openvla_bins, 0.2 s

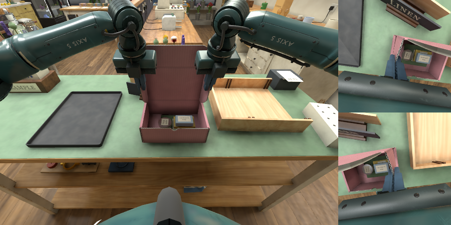R 131 -88 487, -1 55 83, 100 -5 5, 2. L -92 -89 487, 1 55 84, 100 4 -3, 2. Base. Head 0 42. Camera 454, 0 -74 -67

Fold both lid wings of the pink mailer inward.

124 133 127 139 141 144 0 132 133 127 139 115 111 1 128 128 128 128 128
